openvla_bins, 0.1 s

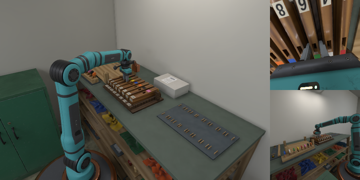R -73 -73 1448, 1 86 51, -58 -41 70, 29. Base. Camera 1610, -1 -86 -51

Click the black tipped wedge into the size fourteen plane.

127 119 123 128 128 128 67 128 128 128
